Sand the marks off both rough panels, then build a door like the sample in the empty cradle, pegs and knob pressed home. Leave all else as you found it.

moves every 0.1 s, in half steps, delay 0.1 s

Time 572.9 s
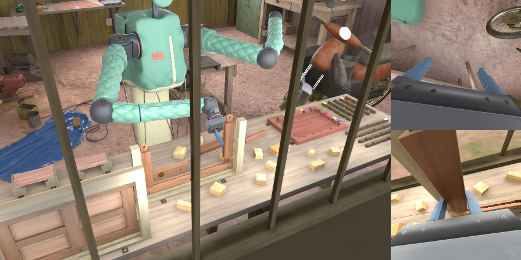C533 R531723561538548421410500457043e386690582 L625697804500600500586500550110e592665687

R496504501504500501500
R496506501
R498508501
R498510499
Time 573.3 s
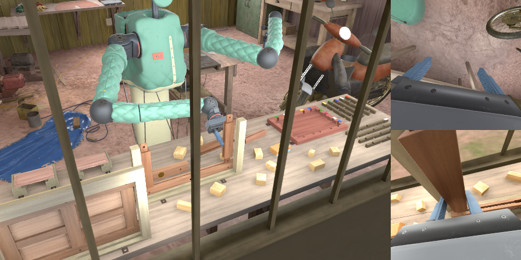C533 R531723561538549421410500457043e386690582 L625697804500600500586500550110e592665687

R499512498
R495512496
hold
R494516498
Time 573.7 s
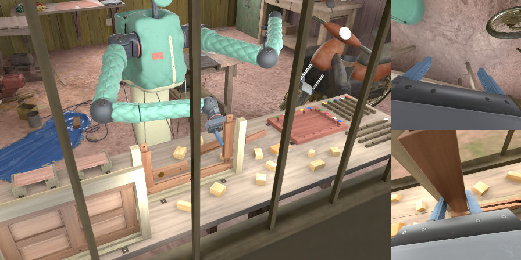C533 R531723561538549421410500457043e386690582 L625697804500600500586500550110e592665687

R496518499503502503500
R496522499
R496526499
R496532499
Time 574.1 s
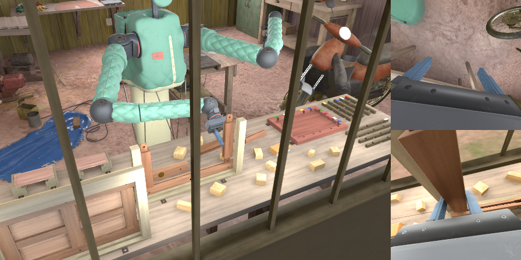C533 R531723561538548421410500457043e386690582 L625697804500600500586500550110e591665687

R498498499500500500500
R497498497504500501500
hold
hold
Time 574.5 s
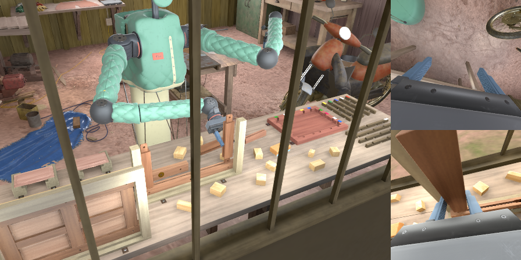C533 R531724560538550422410500457043e386690582 L625697803500600500586500550110e591665687

hold
hold
R498496501500500500500
R498494499501500502500
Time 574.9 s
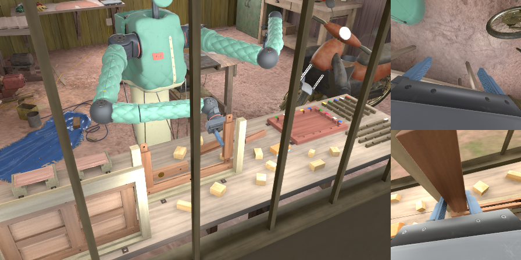C533 R531724561538549422410500457043e386690582 L625697804500600500586500550110e592665687

R498492499
R496490501502500501500
R495490503
hold
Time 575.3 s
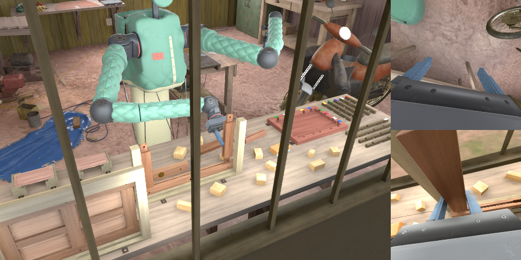C533 R531723560537551422410500457043e386689582 L625697804500600500586500550110e592665687

R498496501
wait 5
R499498502
hold
hold
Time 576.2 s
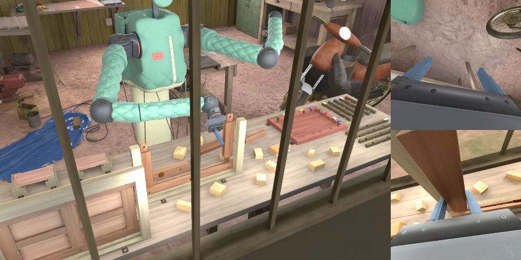C533 R531722560537551422410500457043e386689582 L625697804500600500586500550110e592665687

hold
R496488501
R496482501498500499500
R498486501
hold
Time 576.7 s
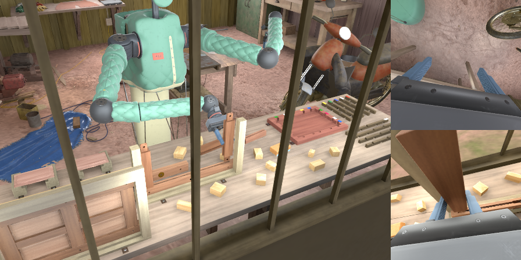C533 R531721560537550422410500457043e386688582 L625697804500600500586500550110e592665687

hold
hold
R497498503
R496502505
R496506505
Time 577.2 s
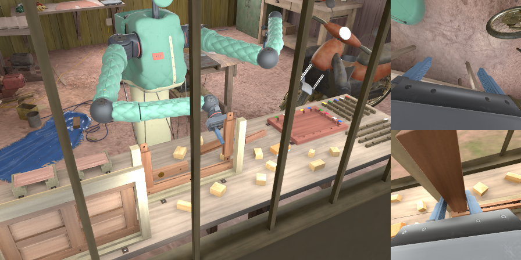C533 R531721561537550422410500457043e386688582 L625697804500600500586500550110e592665687

R497508503
R498508501501500498500
R498508501
R498508499
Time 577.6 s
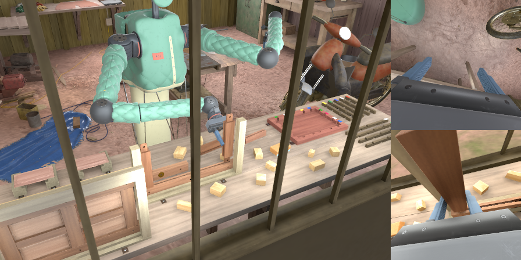C533 R531723561538550422410500457043e386689582 L625697804500600500586500550110e592665687

R498510499500500500500
R498512501
R498516499
R499520498
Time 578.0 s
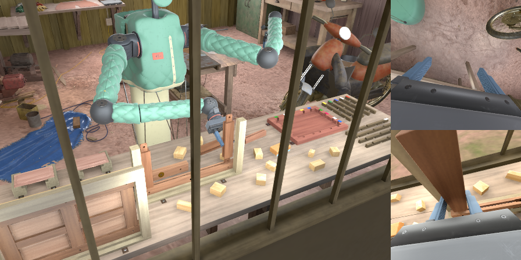C533 R531724561538548421410500457043e386690582 L625697804500600500586500550110e592665687

R499522498
R498522499
R498520499
R498518499
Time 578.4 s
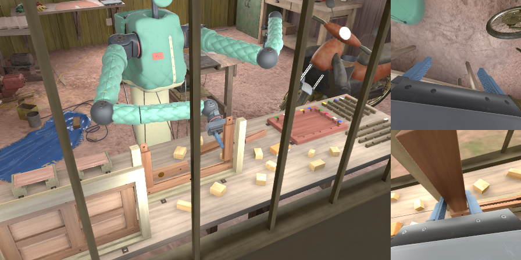C533 R531727561538549421410500457043e386692583 L625697804500600500586500550110e592665687

R498518499
R498520499
R498520499
R498520499
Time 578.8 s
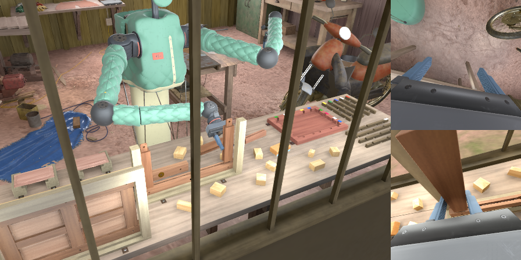C533 R531729561538549421410500457043e386693583 L625697804500600500586500550110e592665687

R498520499
R498518499
R498518499
R498520501
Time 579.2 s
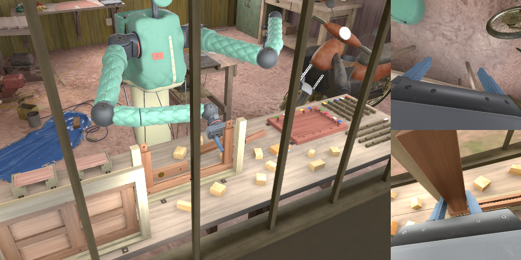C533 R531732561538549421410500457043e386694583 L625697804500600500586500550110e592665687

R498522501
R498498499500500500500
R498498499502500501500
hold
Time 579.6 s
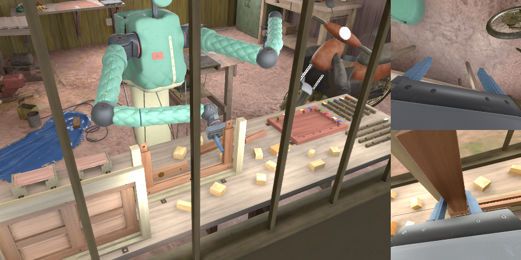C533 R531732561538549421410500457043e386695584 L625697804500600500586500551110e591665687

hold
hold
hold
R498498501502500501517
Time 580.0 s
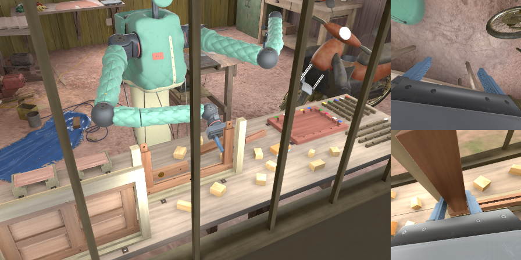C533 R531732561538549421410500457043e386694583 L625697804500600500586500550110e592665687

hold
hold
hold
hold
hold
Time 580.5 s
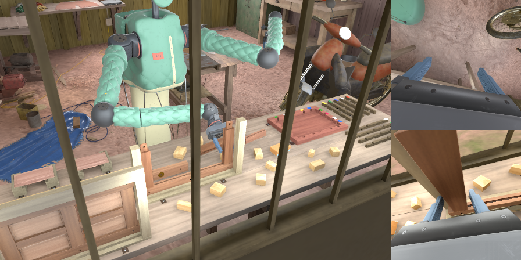C533 R531732561537550422410500457060e386694583 L625697804500600500586500550110e592665687

R493492510
R487488523500500500497
R477484541500504500500
R470484552502512499500
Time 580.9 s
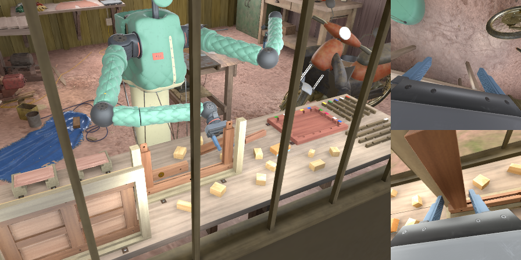C533 R530731564537550422410500457060e385694583 L625697804500600500586500550110e592665687

R470490554504520499500
R472498552504528499500
R476504547504534499500
R474508545505538497500
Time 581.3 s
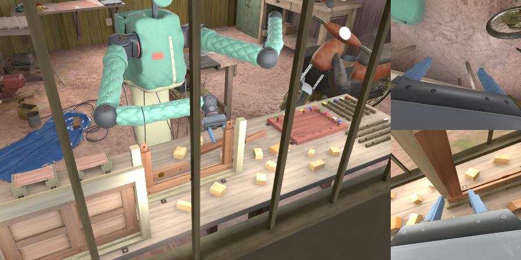C533 R524729576524552418404502473057e388697584 L625697804500600500586500551110e592665688

R476506541505538497500
R477506537507536498500
R481504530505528497500
R486504521502522499500
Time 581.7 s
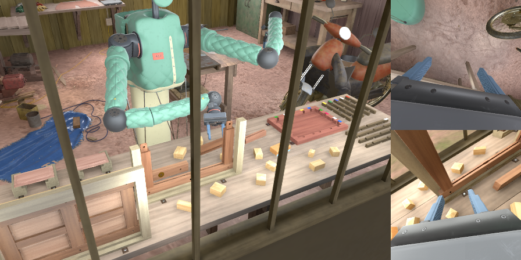C533 R519731584503555417400505499057e398704587 L625697804500600500586500550110e592665687

R489502516502518499500e527508506
R495502517502514499500e533452489
R492500519502516499500e541390473
R488500519503522497500e554364474
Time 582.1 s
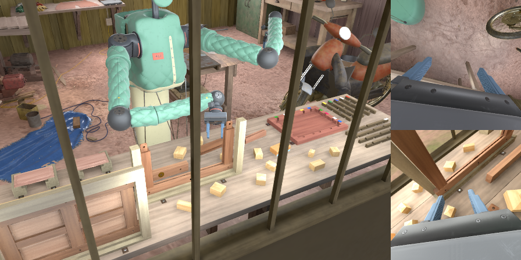C533 R518733588494557418401506512057e403702587 L625697804500600500586500550110e592665687

R485504523505526497500e555372483
R484504525507530498500e560388495
R483504528507536496500e562406504
R483506528508538494500e556426508
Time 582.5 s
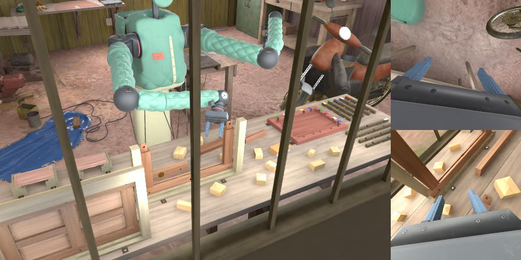C533 R515734592478559422406507532057e414674583 L625697804500600500586500550110e592665687

R486508527508536494500e550450513
R490508526508536494500e544470513 Le491502489
R491506524506536493500e538482511
R491516524508536494500e535490510
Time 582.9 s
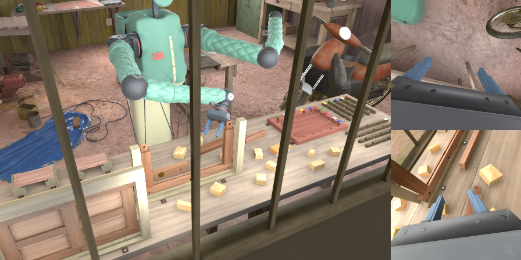C533 R513736598461564434418509557057e424660585 L625697804500600500586500550110e592664687

R496508522509536492500e534474512 Le491510489
R498514522509534490500e530476511
R501518519510534488500e524488509
R508518517513530485500e519490508
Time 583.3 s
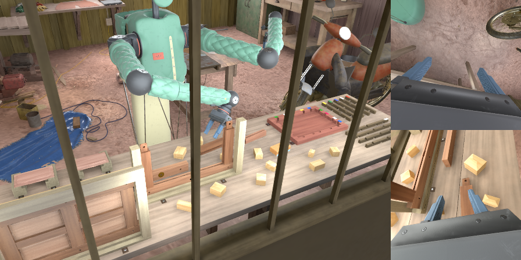C533 R512740603450570450437510577057e430655587 L625697804500600500586500550110e592665687

R509528517517524484500e508502502
R511530520522514483500e504500501
R512530524523500484500e500504500
R509528526520494487500e498520499
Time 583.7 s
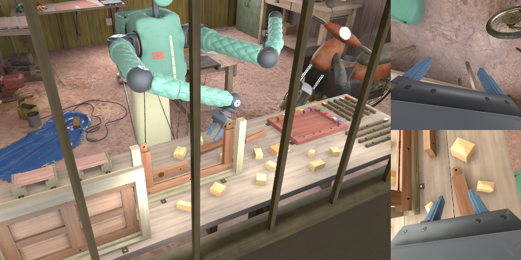C533 R515746607452582468450505586057e430652587 L625697804500600500586500550110e591664687

R505514520513492491500e497522497
R500508513507494496500
R498500506
hold
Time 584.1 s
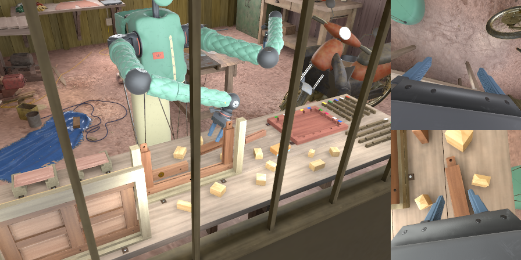C533 R516750610458587473446499584057e429654586 L625697804500600500586500550110e592664687

hold
hold
hold
R496506501
R496514501
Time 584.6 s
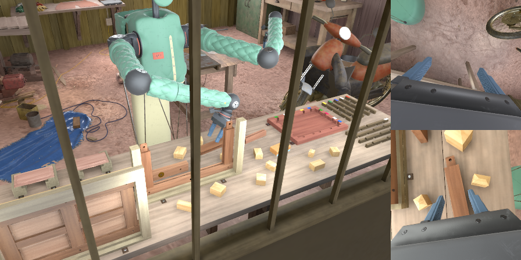C533 R516750610458587473446499584057e428654586 L625697804500600500586500550110e592664687

R498526501
R498532501
R497536503
R497532503501498498500
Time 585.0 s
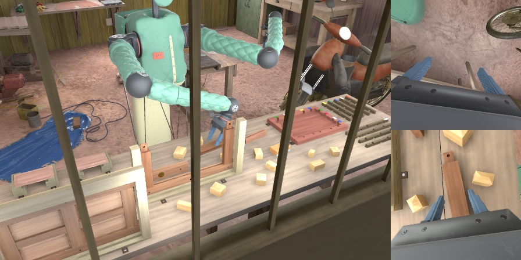C533 R516756610457586473446499584057e429658586 L625697804500600500586500550110e592664687

R498524501
R498512501
R498506501
hold
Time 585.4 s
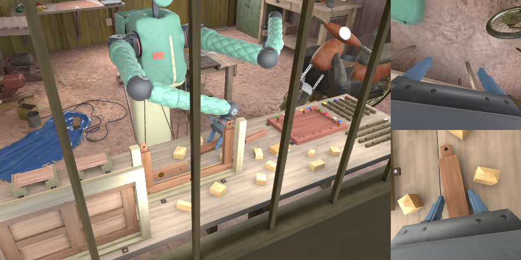C533 R516761611458587473445499583057e429662587 L625697804500600500586500550110e592664687

hold
R498496501500500500460
R498496501500500500460
R498498501500500500460
R498498501500500500490
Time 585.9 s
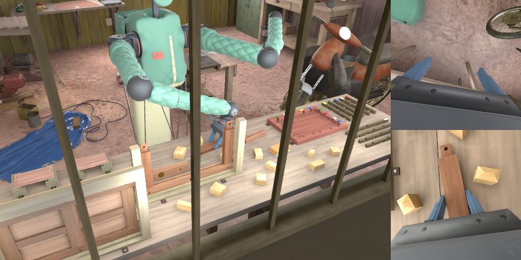C533 R516762611458587473445499583043e430662587 L625697804500600500586500550110e592664687

R498498501498500499490
R498498501500500500490e512502503
R498498501500500500500
hold
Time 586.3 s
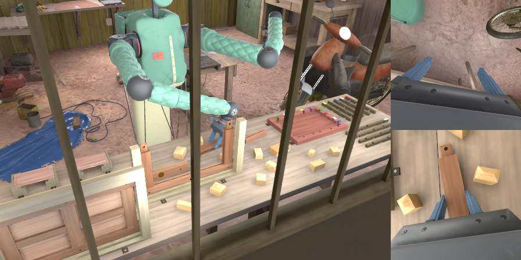C533 R516762611458587473445500583043e430661587 L625697804500600500586500550110e592665687

R498498499
hold
hold
hold
R498488501
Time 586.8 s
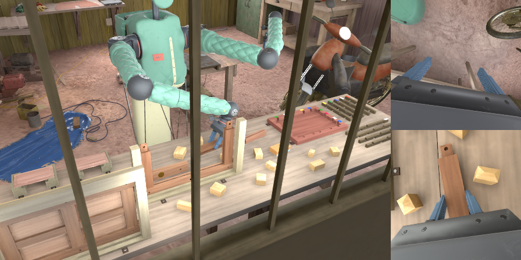C533 R516762611458587473445499584043e430661587 L625697804500600500586500550110e592666687

R498474501
R496456499
R496442499499502498500
R492438491498506493500
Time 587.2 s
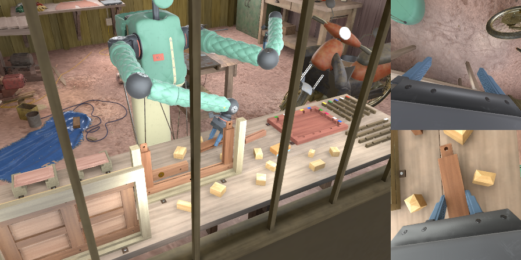C533 R516756610459587473445500584043e429659586 L625697804500600500586500550110e592666687

R489442482497510489500e469476491
R483452472495516480500e457476490
R482458463493520475500e444484486
R476464460491522472500e434494485
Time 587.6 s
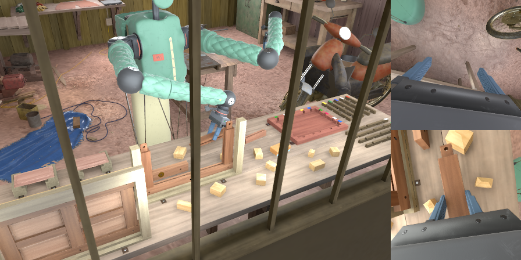C533 R514745606466590473454509588043e421652584 L625697804500600500586500550110e592666687

R477464458492522471500e431492486
R475470457491522472500
R476464453491522472500
R476468453492522471500
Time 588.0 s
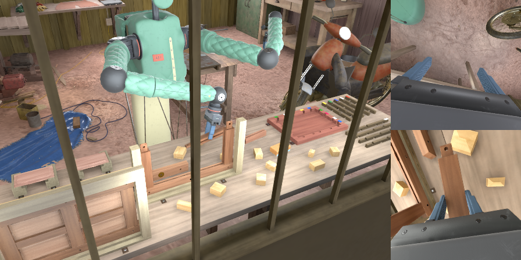C533 R509738596481594472472522593043e404649581 L625697804500600500586500550110e592666688

R476470455492522471500
R474470453491522472500
R474470453491522472500
R474472453492522471500
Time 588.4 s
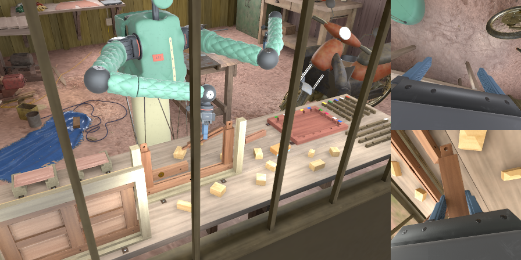C533 R504731586497595468494532595043e387649580 L625697804500600500586500550110e592666688

R474474453492522471500e441510501
R474474453491522472500e445510503
R474472453491522472500e443514504
R474476453492522471500e442516506
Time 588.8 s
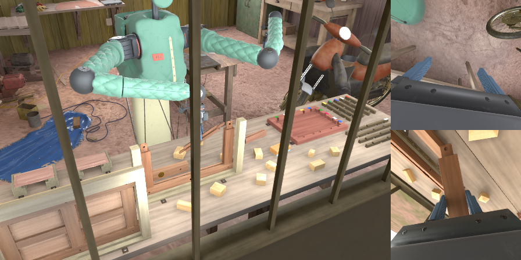C533 R499726575511592462517536592043e372650580 L625697804500600500586500550110e592665688

R474474453492522471500
R476474455491522472500
R475476457491522472500
R476480460492522471500
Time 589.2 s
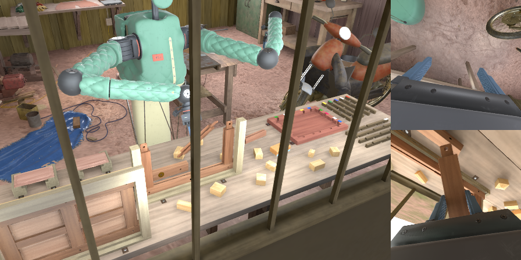C533 R494722565523586454540535585043e358652582 L625697804500600500586500550110e592666688

R476480460492522471500
R478480462491522472500
R480480463491522472500
R481482465492522471500e475522507
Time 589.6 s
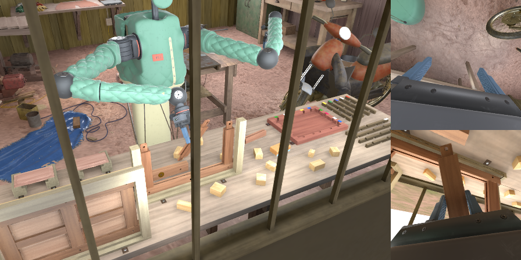C533 R490718556532577444560529574043e348657584 L625697804500600500586500550110e592666688

R482484470491522472500e482520505
R483484472490522472500e484524504
R486484475490522472500
R486486477492522471500
